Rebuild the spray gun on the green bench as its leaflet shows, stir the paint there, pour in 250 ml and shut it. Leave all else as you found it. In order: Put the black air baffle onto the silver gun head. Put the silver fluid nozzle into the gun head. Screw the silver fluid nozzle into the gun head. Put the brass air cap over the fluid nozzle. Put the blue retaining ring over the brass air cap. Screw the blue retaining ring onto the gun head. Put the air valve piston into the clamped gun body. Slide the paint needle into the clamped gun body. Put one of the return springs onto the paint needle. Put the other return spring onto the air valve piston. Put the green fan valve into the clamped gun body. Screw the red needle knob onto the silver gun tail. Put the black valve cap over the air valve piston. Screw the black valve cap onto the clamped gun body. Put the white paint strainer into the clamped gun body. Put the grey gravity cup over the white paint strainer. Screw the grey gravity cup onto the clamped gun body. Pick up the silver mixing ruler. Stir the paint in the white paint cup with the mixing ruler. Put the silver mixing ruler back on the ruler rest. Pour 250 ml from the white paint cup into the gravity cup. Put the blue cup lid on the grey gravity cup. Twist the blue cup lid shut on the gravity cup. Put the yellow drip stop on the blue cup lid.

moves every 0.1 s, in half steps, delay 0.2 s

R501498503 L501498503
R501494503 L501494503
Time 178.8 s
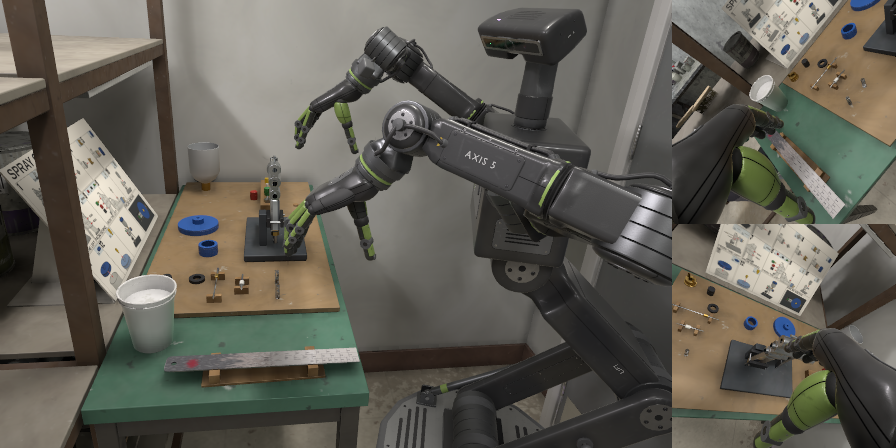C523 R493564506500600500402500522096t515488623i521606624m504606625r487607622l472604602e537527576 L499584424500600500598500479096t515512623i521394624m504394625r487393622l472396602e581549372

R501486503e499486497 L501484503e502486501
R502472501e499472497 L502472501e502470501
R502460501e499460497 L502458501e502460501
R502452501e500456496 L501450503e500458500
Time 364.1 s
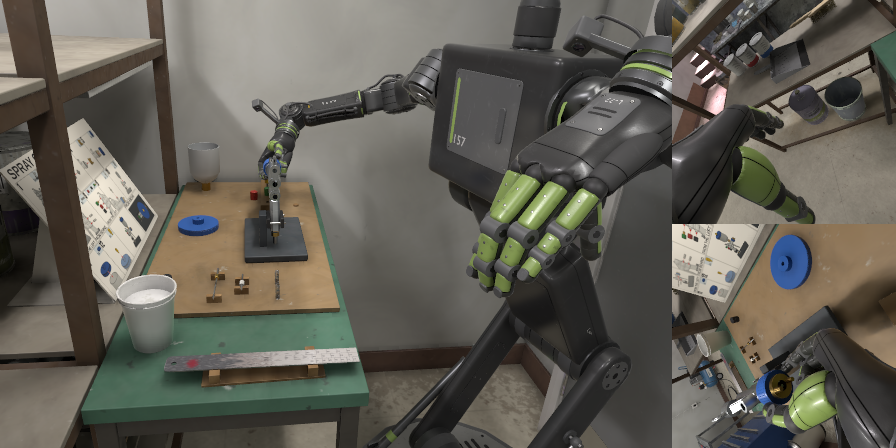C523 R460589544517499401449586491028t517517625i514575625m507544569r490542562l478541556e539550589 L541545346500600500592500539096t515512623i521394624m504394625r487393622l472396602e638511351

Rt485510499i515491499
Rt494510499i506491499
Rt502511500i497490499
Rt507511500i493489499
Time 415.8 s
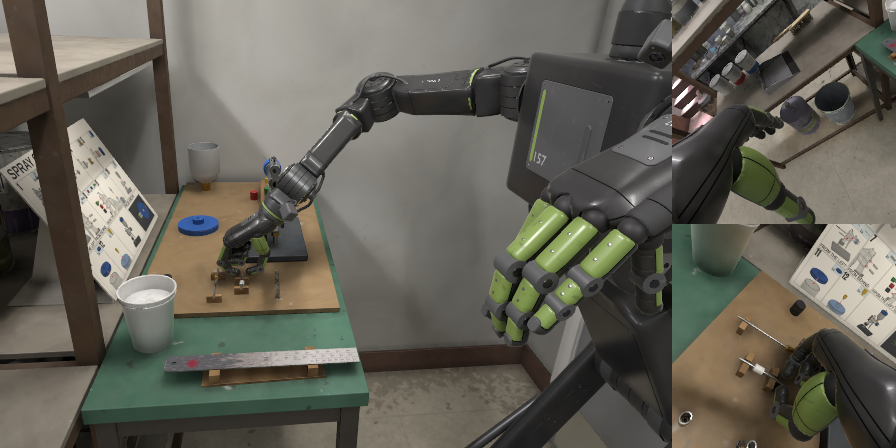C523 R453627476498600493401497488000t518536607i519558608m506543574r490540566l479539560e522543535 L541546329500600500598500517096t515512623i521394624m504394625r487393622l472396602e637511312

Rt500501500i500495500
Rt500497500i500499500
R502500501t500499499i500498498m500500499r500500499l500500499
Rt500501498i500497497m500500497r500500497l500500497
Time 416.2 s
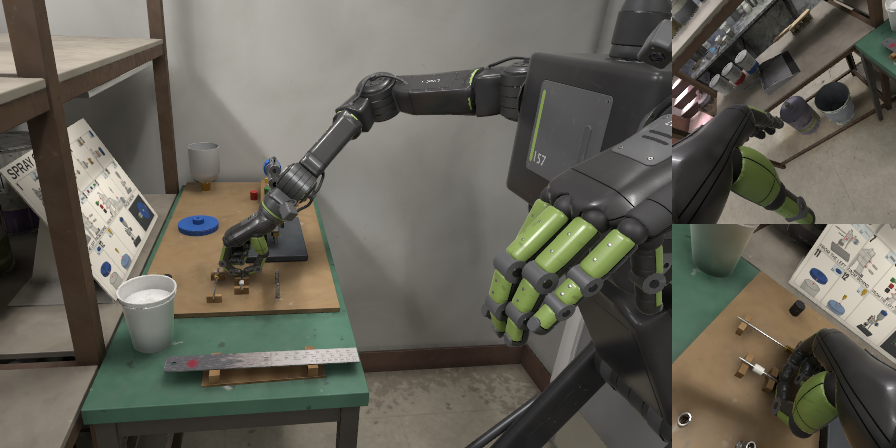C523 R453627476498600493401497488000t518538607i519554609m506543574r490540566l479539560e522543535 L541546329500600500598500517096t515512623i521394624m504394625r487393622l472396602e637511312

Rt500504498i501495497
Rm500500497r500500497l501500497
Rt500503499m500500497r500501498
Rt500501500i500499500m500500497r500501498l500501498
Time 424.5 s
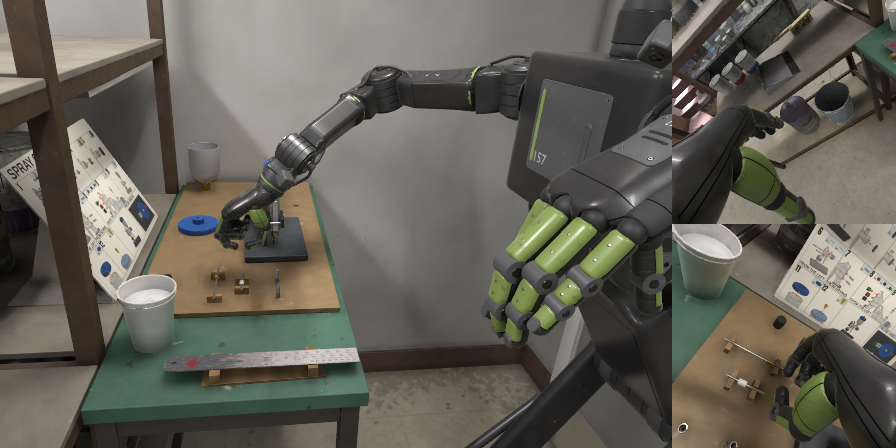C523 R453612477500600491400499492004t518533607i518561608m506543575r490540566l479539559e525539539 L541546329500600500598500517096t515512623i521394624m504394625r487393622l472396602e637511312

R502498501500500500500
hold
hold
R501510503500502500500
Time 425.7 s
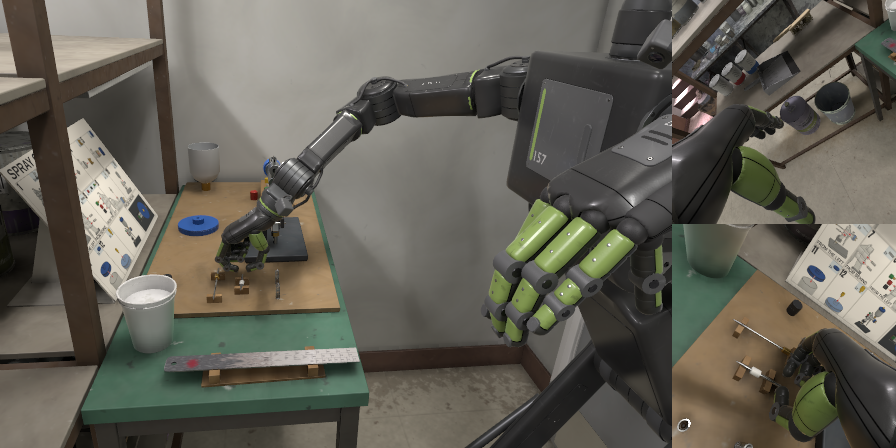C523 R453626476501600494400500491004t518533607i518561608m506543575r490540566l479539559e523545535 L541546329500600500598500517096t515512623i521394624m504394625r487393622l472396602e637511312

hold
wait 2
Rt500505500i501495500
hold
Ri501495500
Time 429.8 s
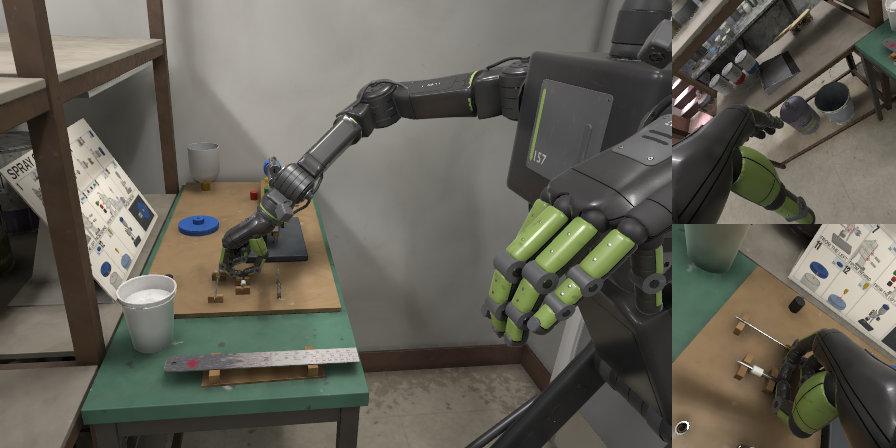C523 R453627476501600494400500491000t518539606i521553608m506545563r490543556l478542551e523547535 L541546329500600500598500517096t515512623i521394624m504394625r487393622l472396602e637511312

hold
R502478501
R502460501498504499500
R501464503489516499500
R501482507481530497500
R503492508473540496500t502508496
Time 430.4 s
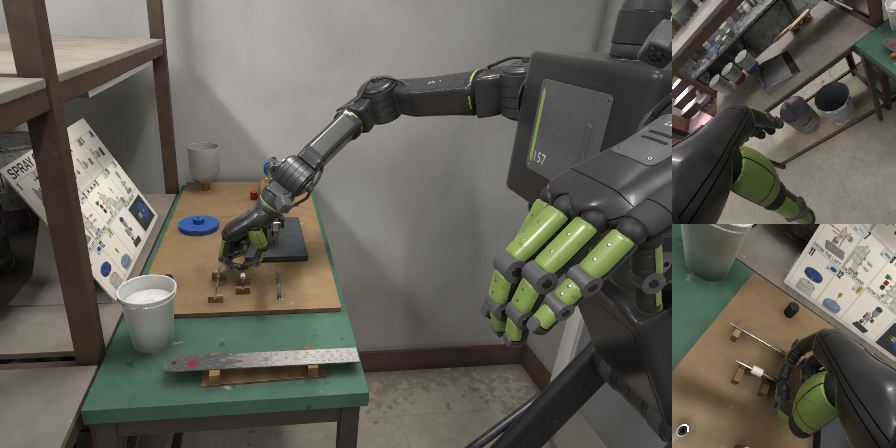C523 R453622476501600492400500493000t518539606i521553608m506545563r490543556l478542551e523545536 L541546329500600500598500517096t515512623i521394624m504394625r487393622l472396602e637511312

R502496510469548496500
R502496510466552497500
R503496508466552497500e513514511
R505494509466550497500
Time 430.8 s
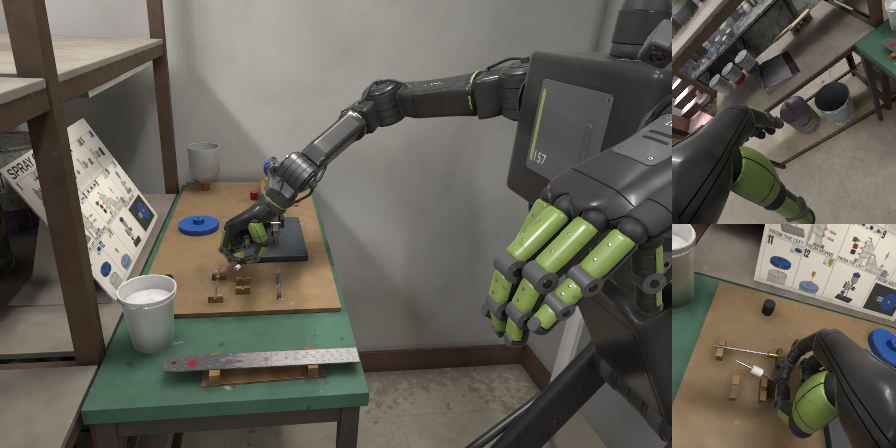C523 R453621477498596472403505524000t518539606i521553608m506545563r490543556l478542551e526547538 L541546329500600500598500517096t515512623i521394624m504394625r487393622l472396602e637511312

R507494508466550497500
R508490506466552497500
R508488506466552497500
R509486504466550497500
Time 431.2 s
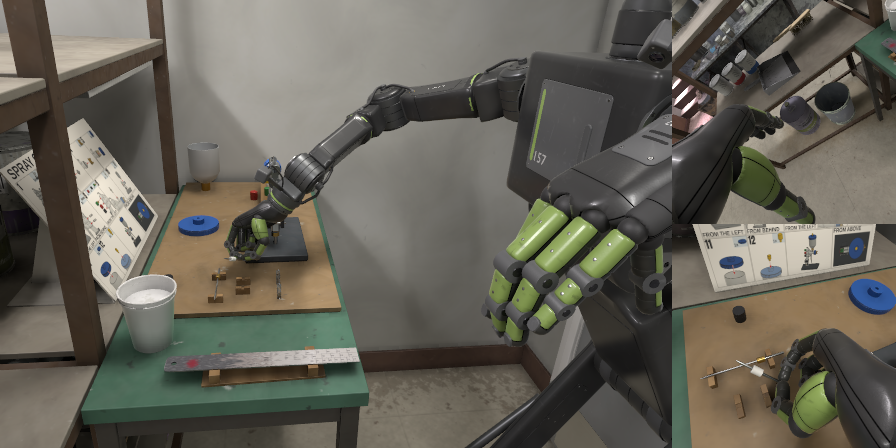C523 R453620478486586452419518556000t519539606i521553608m506545563r490543556l478542551e529550541 L541546329500600500598500517096t515512623i521394624m504394625r487393622l472396602e637511312

R511486505465550494500
R512484504465552494500
R513482504466552497500
R513478504466550497500e511502510
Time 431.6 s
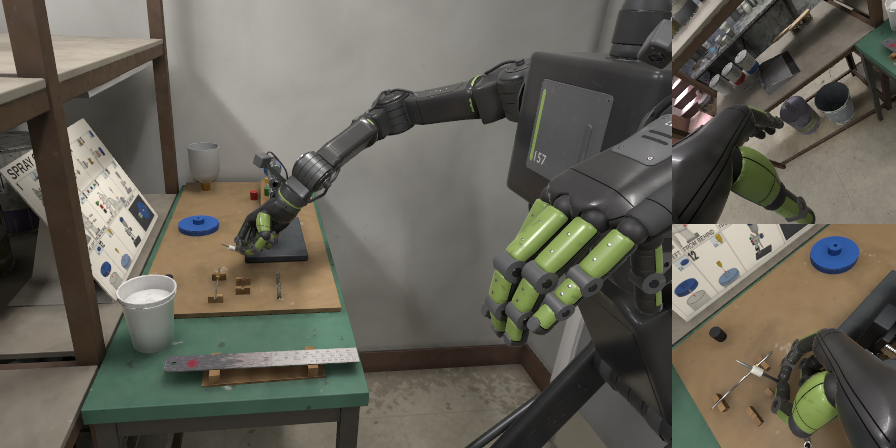C523 R454616478467573440445537575000t519539606i521553608m506545563r490543556l478542551e532553543 L541546329500600500598500517096t515512623i521394624m504394625r487393622l472396602e637511312

R515476505466550497500
R516474504467552495500
R518474504467552495500
R517472506466550497500
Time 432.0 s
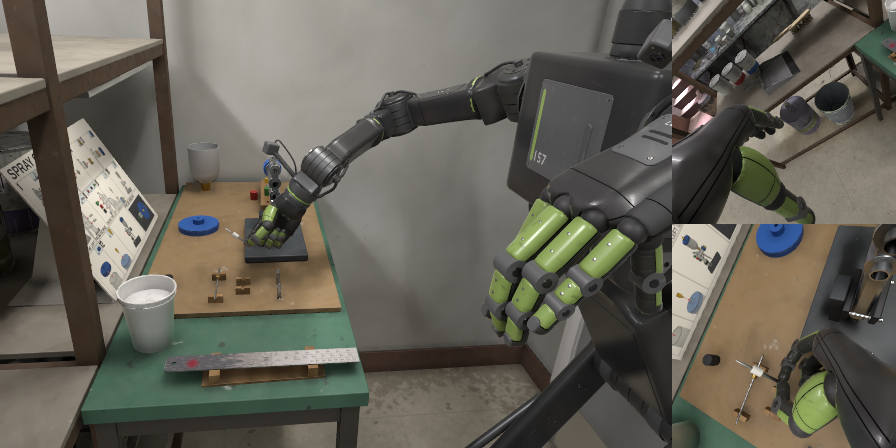C523 R456612479446559440477558578000t519539606i521553608m506545563r490543556l478542551e534554545 L541546329500600500598500517096t515512623i521394624m504394625r487393622l472396602e637511312

R521472508466550497500
R522470509466552497500
R522470509466552497500
R523470512466550497500
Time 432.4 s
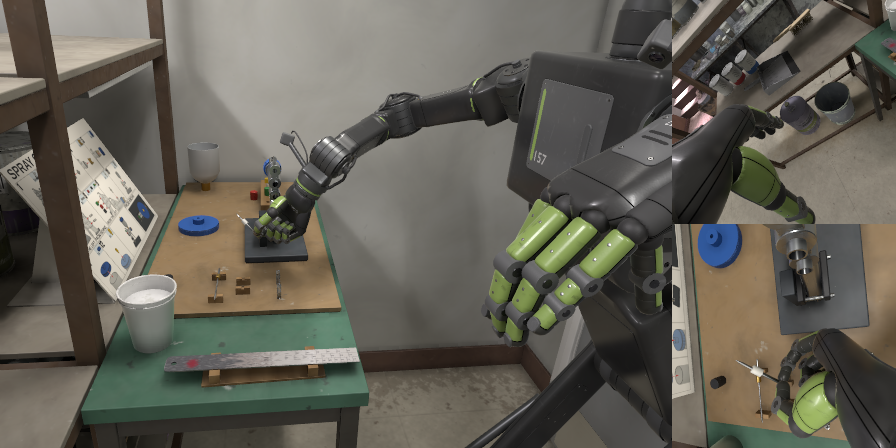C523 R459605481426547451506576564000t519539606i521553608m506545563r490543556l478542551e536556546 L541546329500600500598500517096t515512623i521394624m504394625r487393622l472396602e637511312

R526470515467550495500
R525472517467550495500
R524474519469548496500e510492512
R522480520472540497500
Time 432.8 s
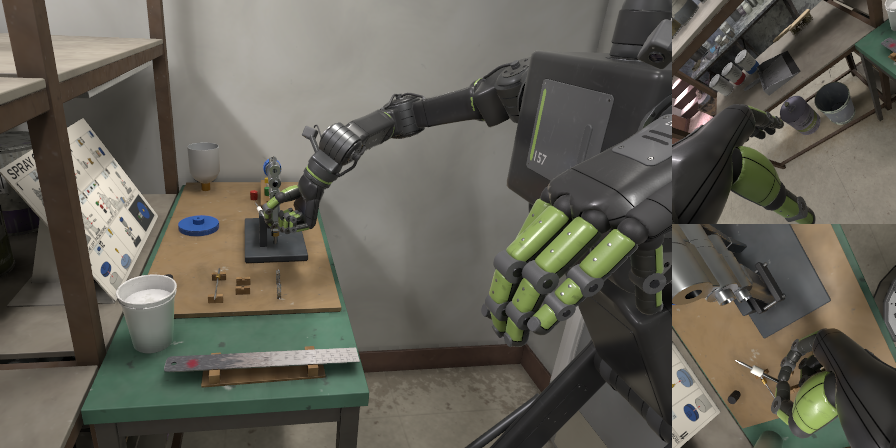C523 R464599484413540471528589537000t519539606i521553608m506545563r490543556l478542551e538556548 L541546329500600500598500517096t515512623i521394624m504394625r487393622l472396602e637511312

R514486521480530499500
R508494520486520497500
R503496517491514500500
R502498510496508500500
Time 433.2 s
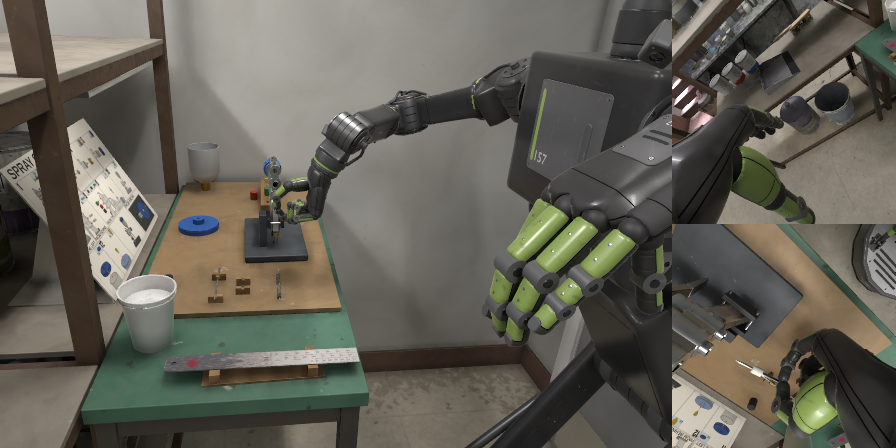C523 R467595489408538489537592511000t519539606i521553608m506545563r490543556l478542551e541555550 L541546329500600500598500517096t515512623i521394624m504394625r487393622l472396602e637511312

hold
hold
hold
R500500504497498501500
R501504507492496498500
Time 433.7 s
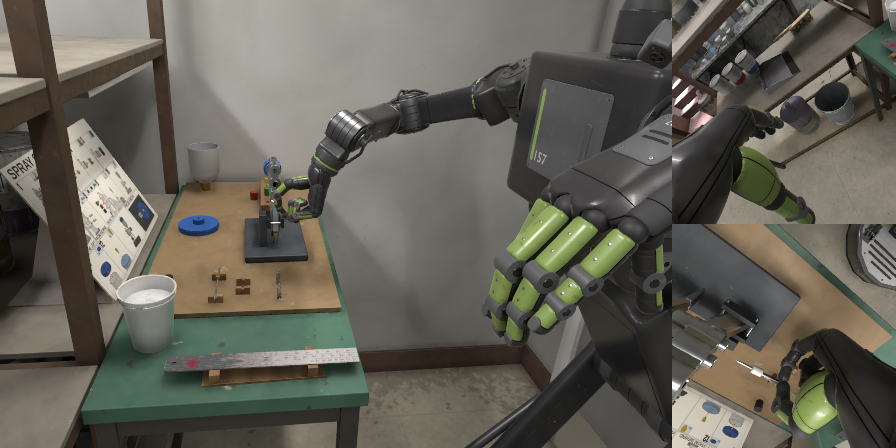C523 R468595490408538492538592506000t519539606i521553608m506545563r490543556l478542551e542554551 L541546329500600500598500517096t515512623i521394624m504394625r487393622l472396602e637511312

R502506510490496497500
R501504512489498499500
R501502512
R500500509
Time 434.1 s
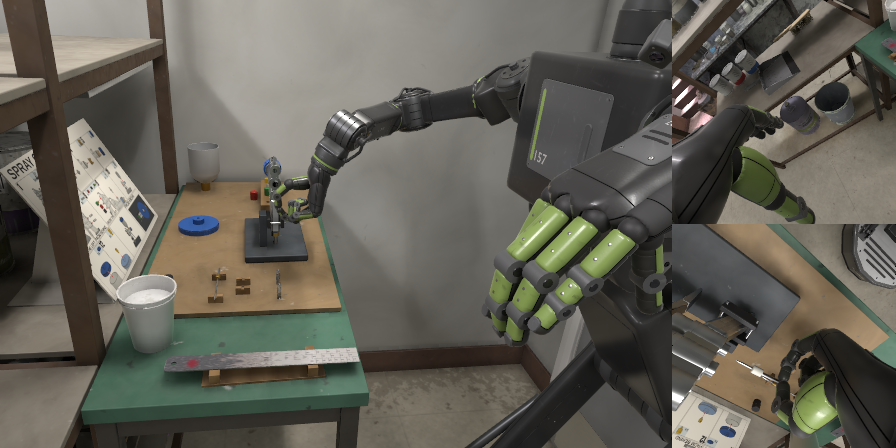C523 R468596492408538488538592502000t519539606i521553608m506545563r490543556l478542551e544553553 L541546329500600500598500517096t515512623i521394624m504394625r487393622l472396602e637511312

R499498506500498500500
R499498506
R500498509
R501498507
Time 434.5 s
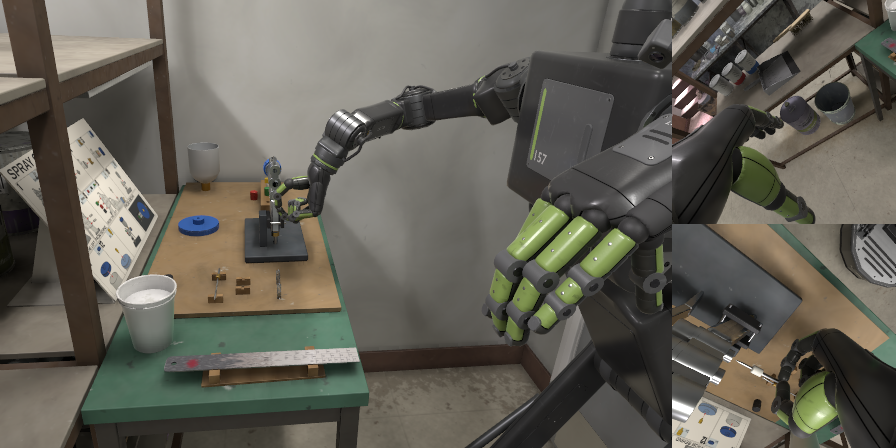C523 R467597493408538487538592501000t519539606i521553608m506545563r490543556l478542551e546552555 L541546329500600500598500517096t515512623i521394624m504394625r487393622l472396602e637511312

R501498507
R499498506
R499498506
R499498506
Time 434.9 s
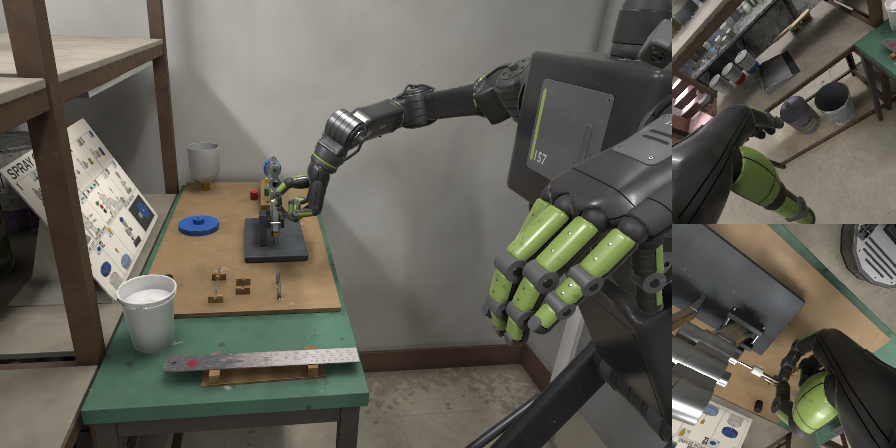C523 R467596495408538487538592501000t519539606i521553608m506545563r490543556l478542551e547552555 L541546329500600500598500517096t515512623i521394624m504394625r487393622l472396602e637511312

R501498507
R500498509
R501498512
R500500513
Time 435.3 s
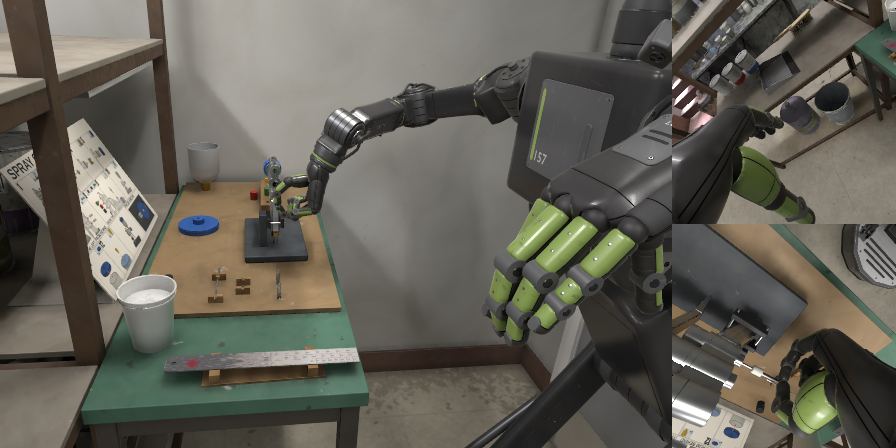C523 R467596496408538487538592501000t519539606i521553608m506545563r490543556l478542551e547551556 L541546329500600500598500517096t515512623i521394624m504394625r487393622l472396602e637511312

R499500511
hold
R501498503
hold
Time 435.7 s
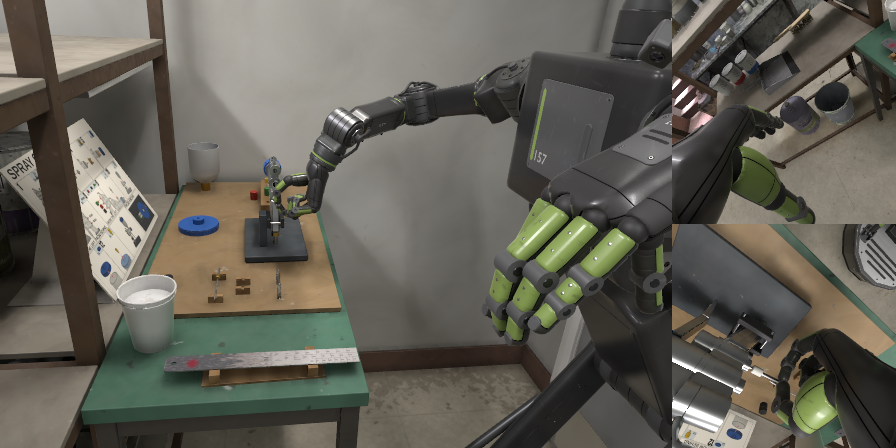C523 R466597498408538487538592501000t519539606i521553608m506545563r490543556l478542551e548550557 L541546329500600500598500517096t515512623i521394624m504394625r487393622l472396602e637511312

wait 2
R502498501498502499500
R502498501496502498500
R501498503
R502498505
R502498505
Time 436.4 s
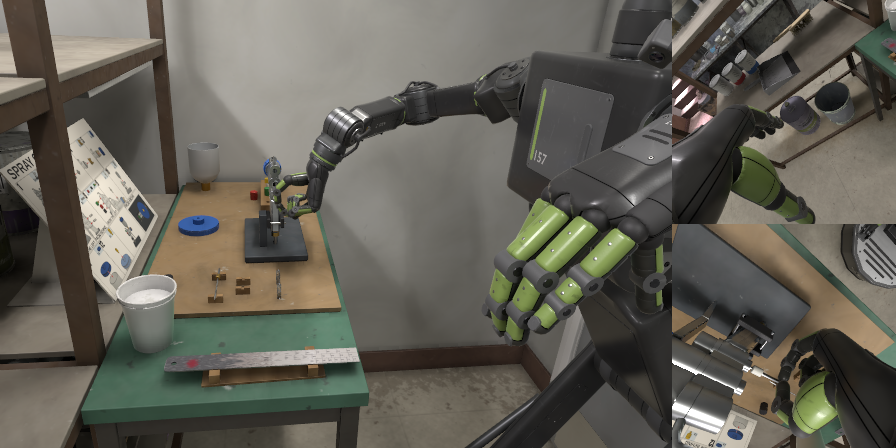C523 R467596498409539487539592499000t519539606i521553608m506545563r490543556l478542551e549550557 L541546329500600500598500517096t515512623i521394624m504394625r487393622l472396602e637511312

R500498504
R500498504
R499498506
R501498507
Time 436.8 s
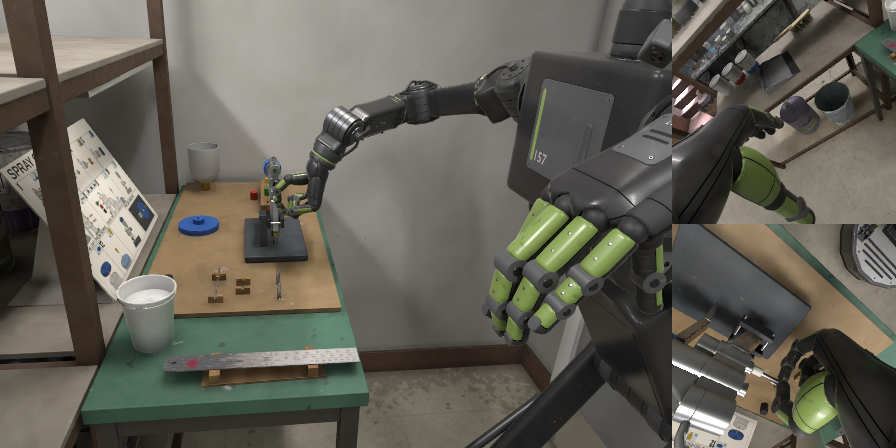C523 R467596499409539487539592499000t519539606i521553608m506545563r490543556l478542551e549550558 L541546329500600500598500517096t515512623i521394624m504394625r487393622l472396602e637511312

hold
R501498507
R499500511
R498500513
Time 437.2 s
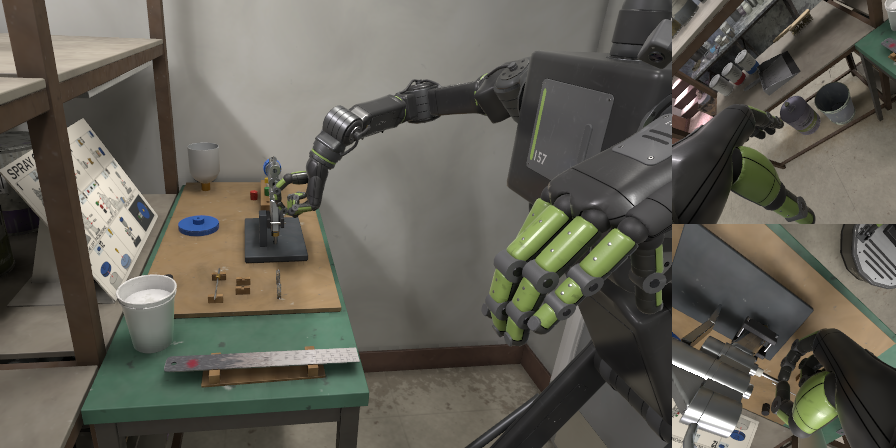C523 R466596500409539487539592499000t519539606i521553608m506545563r490543556l478542551e550549558 L541546329500600500598500517096t515512623i521394624m504394625r487393622l472396602e637511312

R499498511
R499498511
R498498513
R498498513
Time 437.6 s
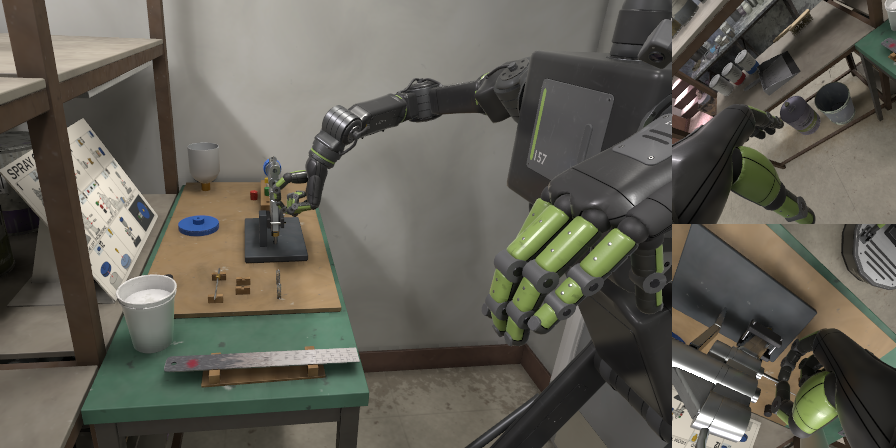C523 R466596502409539487539592499000t519539606i521553608m506545563r490543556l478542551e551548559 L541546329500600500598500517096t515512623i521394624m504394625r487393622l472396602e637511312

R499498511
R501498512
R501498512
R500498509
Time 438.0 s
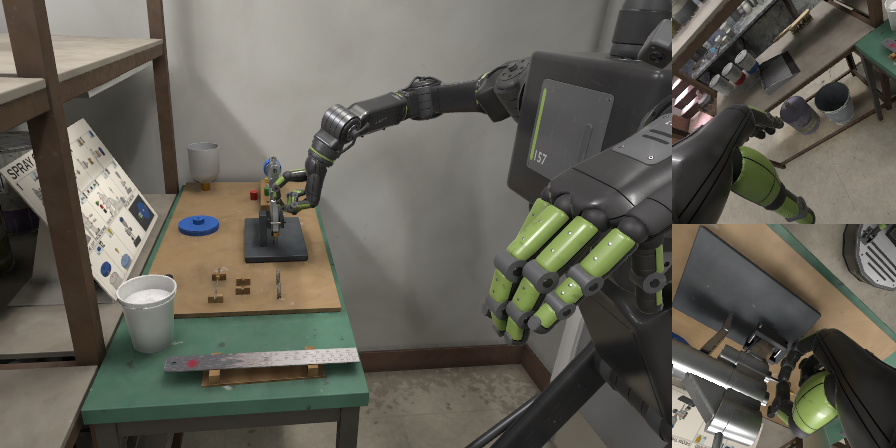C523 R466596505409539487539592499000t519539606i521553608m506545563r490543556l478542551e552547560 L541546329500600500598500517096t515512623i521394624m504394625r487393622l472396602e637511312

R499498506t503508495
hold
hold
hold
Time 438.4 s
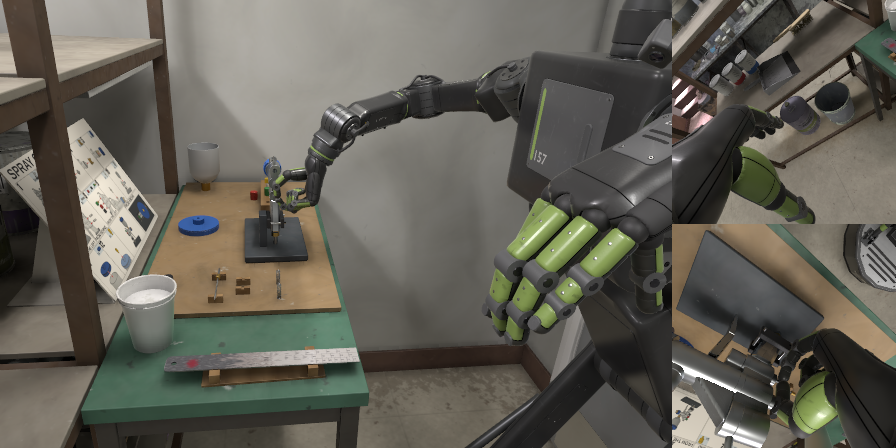C523 R465596507409539487539592499000t519539606i521553608m506545563r490543556l478542551e553546560 L541546329500600500598500517096t515512623i521394624m504394625r487393622l472396602e637511312

hold
hold
hold
hold
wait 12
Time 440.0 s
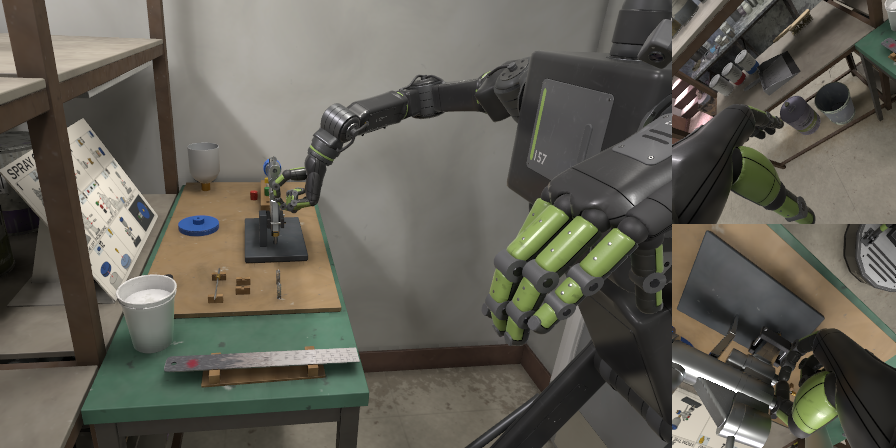C523 R465596507409539487539592499000t519539606i521552608m506545563r490543556l478542551e553546560 L541546329500600500598500517096t515512623i521394624m504394625r487393622l472396602e637511312

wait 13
Rt501505497i499494496
Rt500501499i499499499
Rt500498500i500502500
Rt500496500i501504500
Rt500493500i501508500m500500501r500499501l500500501
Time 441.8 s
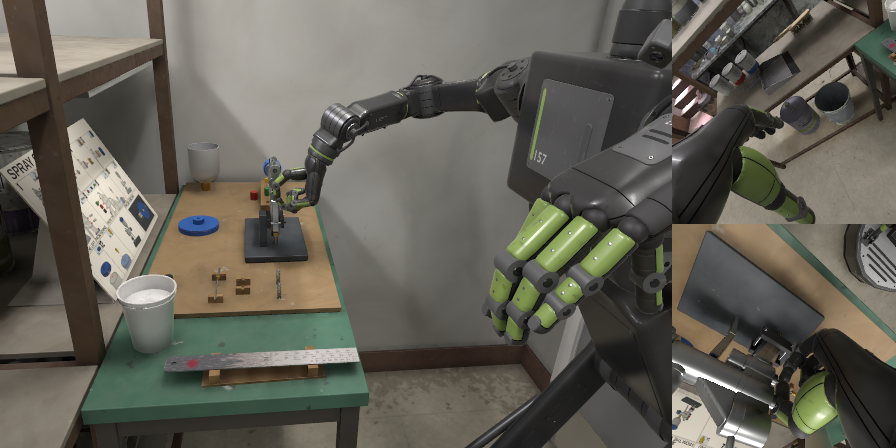C523 R465596507409539487539592499000t519539606i520553608m506545563r490543556l478542551e553546560 L541546329500600500598500517096t515512623i521394624m504394625r487393622l472396602e637511312

Rt499496500i499507500m500499505r500498504l500499503
Rt499498500m500498507r500497505l501497504
Ri498502500m500498508r500499506l500499504
R501498498m500500506l500499502
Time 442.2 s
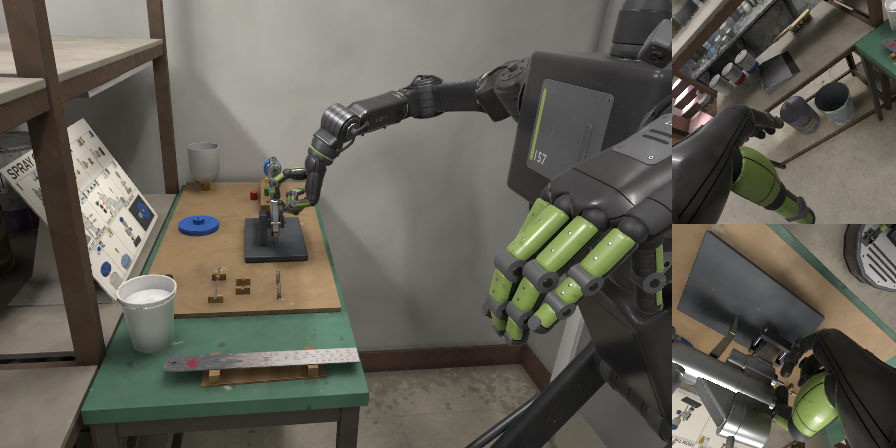C523 R465596507409539487539592499004t518533606i520560608m506544566r490541558l478541553e553546560 L541546329500600500598500517096t515512623i521394624m504394625r487393622l472396602e637511312

R503498490i499500500m500500504r500500502l500500502
R504498484r500500502
R502496483m500500501r500500502l501500502
R496492485r500500502
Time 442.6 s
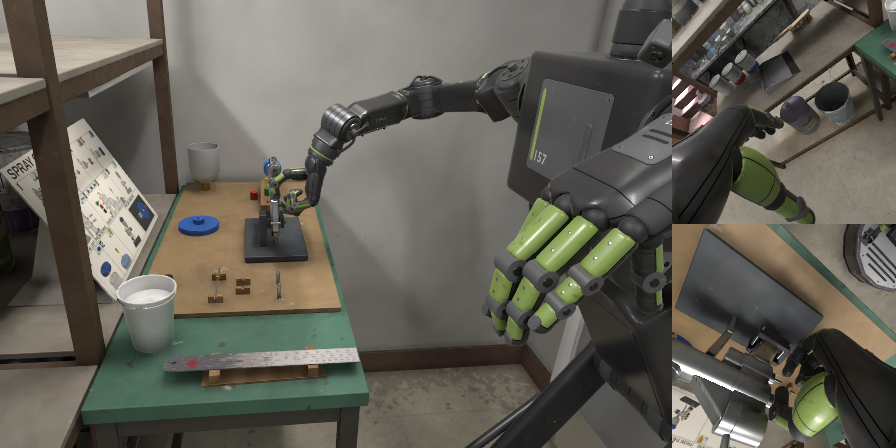C523 R466596505409539487539592499004t518533606i518562608m506543573r490540563l478539556e552547560 L541546329500600500598500517096t515512623i521394624m504394625r487393622l472396602e637511312

R491488491r500500502l501500502
R488488496m500500501l500500502
R492490503
R496494503
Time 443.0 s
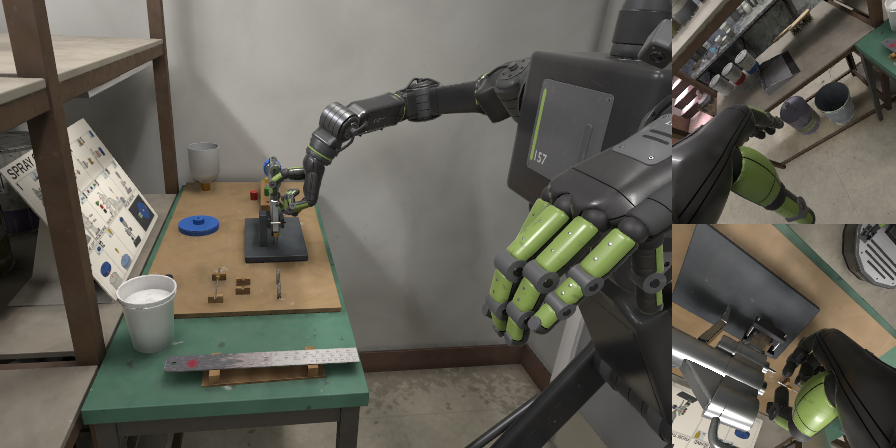C523 R465595503409539487539592499004t518533606i518561608m506543574r490540565l479539558e550548558 L541546329500600500598500517096t515512623i521394624m504394625r487393622l472396602e637511312

hold
hold
R501498503
R500498504
R501498507
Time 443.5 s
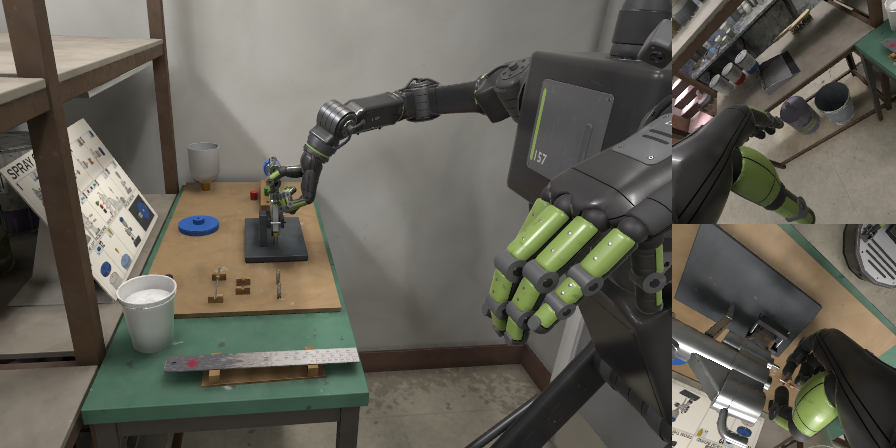C523 R463594503409539487539592499004t518533606i518561608m506543574r490540566l478539559e549548558 L541546329500600500598500517096t515512623i521394624m504394625r487393622l472396602e637511312

hold
R502500505
R499500506
R499498506
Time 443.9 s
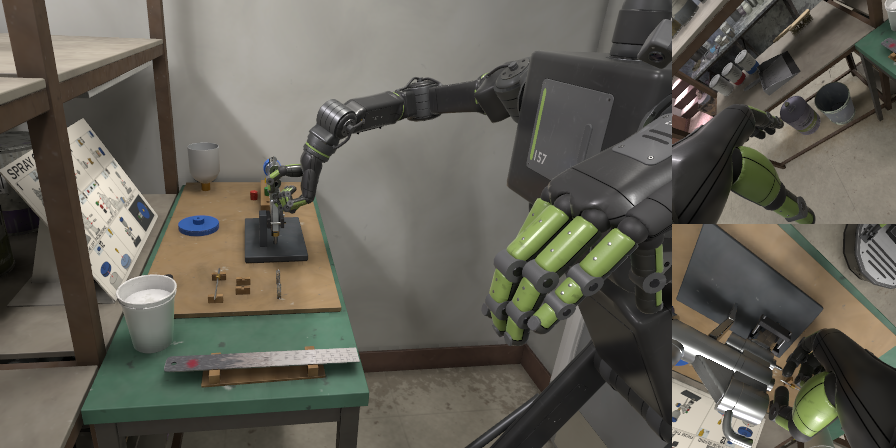C523 R463594504409539487539592499004t518533606i518561608m506543574r490540566l478539559e550548558 L541546329500600500598500517096t515512623i521394624m504394625r487393622l472396602e637511312

R500498504
R502498505
R502498505
R500498504499500502500
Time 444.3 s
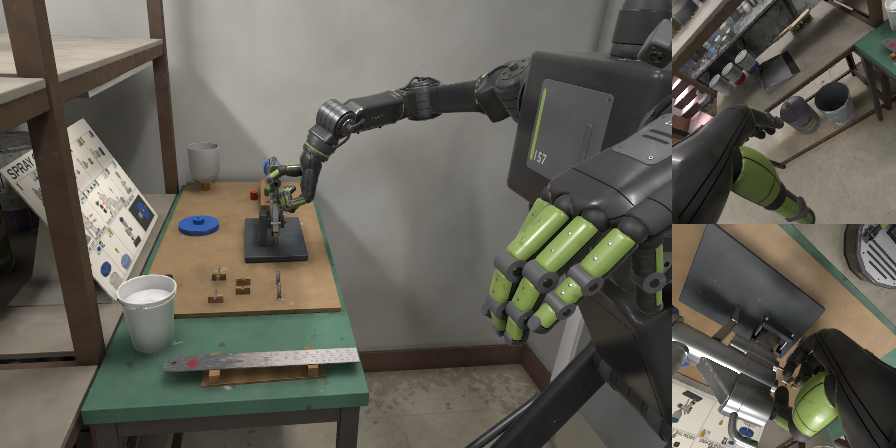C523 R463594505409539487539592499004t518533606i518561608m506543574r490540566l478539559e550548559 L541546329500600500598500517096t515512623i521394624m504394625r487393622l472396602e637511312

hold
hold
R501498503
hold
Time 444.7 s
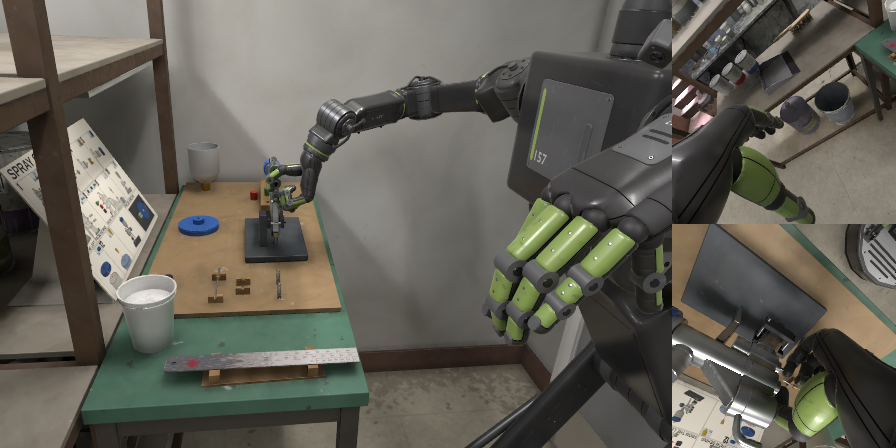C523 R463594506408538487538592499004t518533606i518561608m506543574r490540566l478539559e551547559 L541546329500600500598500517096t515512623i521394624m504394625r487393622l472396602e637511312

R501500503
R501500503
R500498504
hold
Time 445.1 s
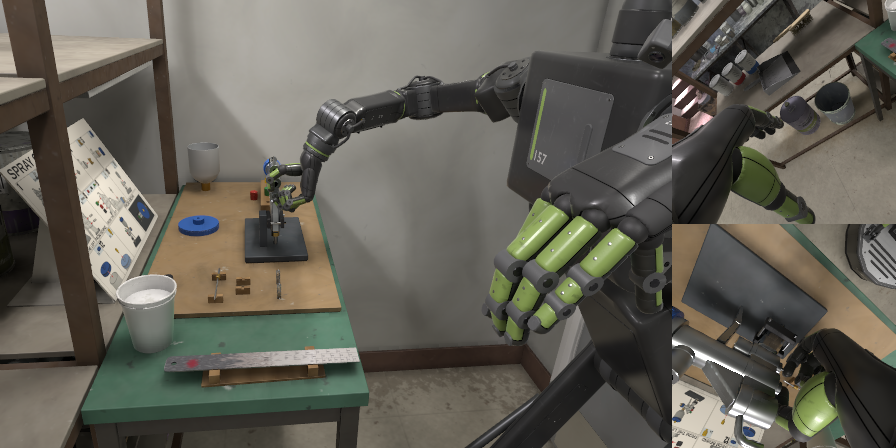C523 R463594506408538487538592499004t518533606i518561608m506543574r490540566l478539559e551547559 L541546329500600500598500517096t515512623i521394624m504394625r487393622l472396602e637511312

R501498503
hold
hold
R501498503i499499499
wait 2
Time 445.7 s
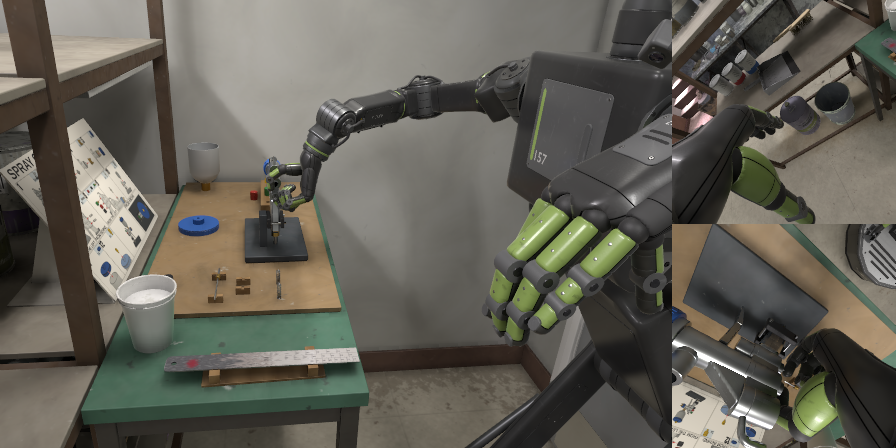C523 R463594507408538487538592499004t518533606i518562608m506543574r490540566l478539559e551547559 L541546329500600500598500517096t515512623i521394624m504394625r487393622l472396602e637511312

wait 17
Ri500499500
hold
hold
hold
hold
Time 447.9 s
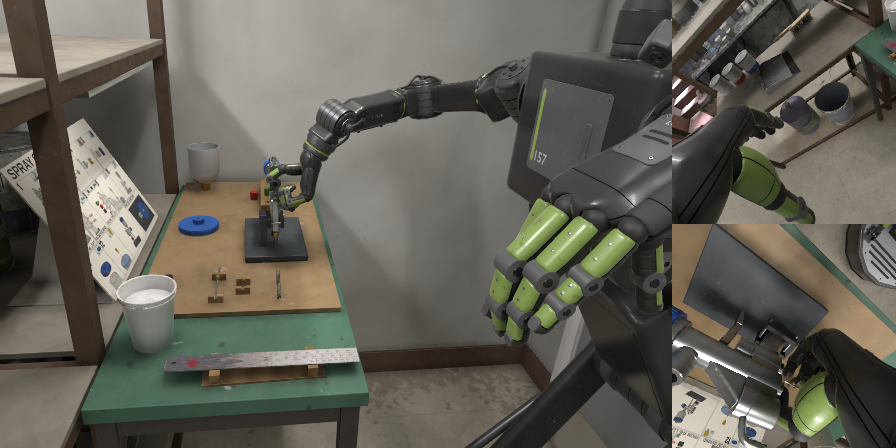C523 R463594507408538487538592499004t518533606i518561608m506543574r490540566l478539559e551547560 L541546329500600500598500517096t515512623i521394624m504394625r487393622l472396602e637511312

hold
Ri499500500
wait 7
R512494484i500499500
R523492467502498501500
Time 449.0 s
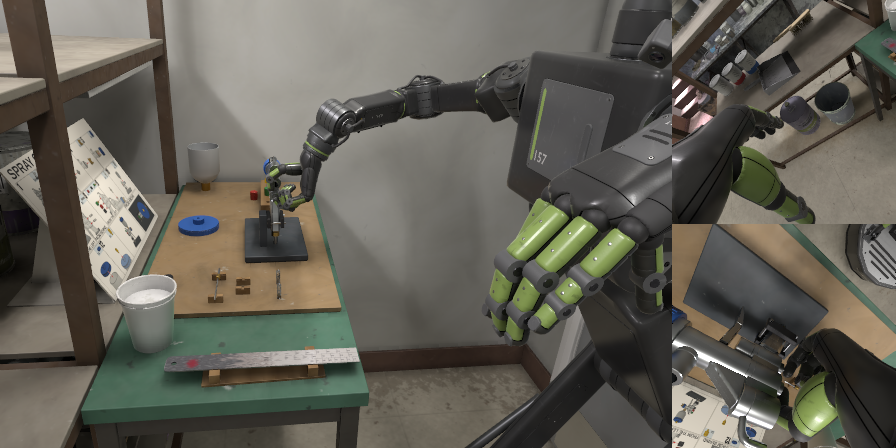C523 R463594507408538487538592499004t518533606i518561608m506543574r490540566l478539559e551547560 L541546329500600500598500517096t515512623i521394624m504394625r487393622l472396602e637511312

R514490453510484503500
R496492449517470506500
R473498451525458508500
R457506456529450510500e461512472
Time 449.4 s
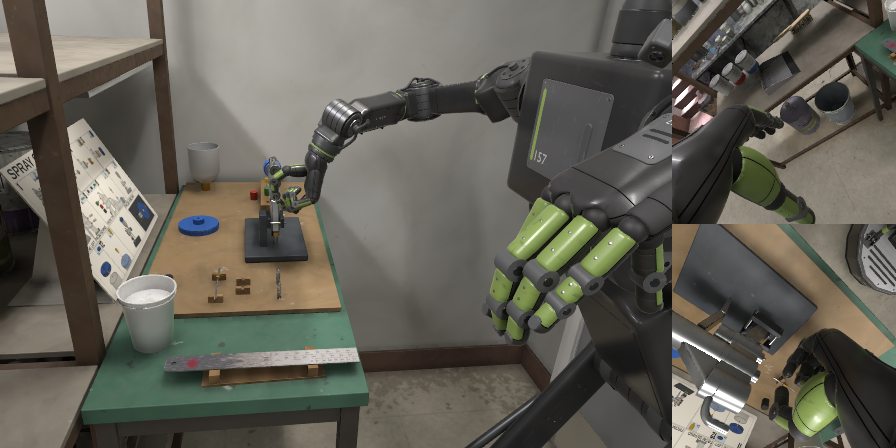C523 R465592499409538481537593506004t518533606i518561608m506543574r490540566l478539559e550548558 L541546329500600500598500517096t515512623i521394624m504394625r487393622l472396602e637511312

R454512462530446511500
R456516467532446511500
R462518472532446511500
R465516476532446511500
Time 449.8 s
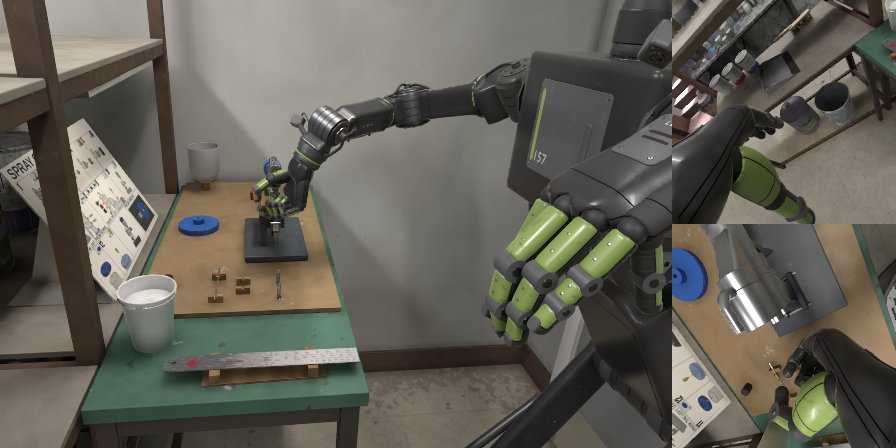C523 R457595489418538457522590537004t518533606i518561608m506543574r490540566l478539559e542551553 L541546329500600500598500517096t515512623i521394624m504394625r487393622l472396602e637511312

R470516480533448510500
R471516481533448510500
R474514485532448511500
R478514487532448511500
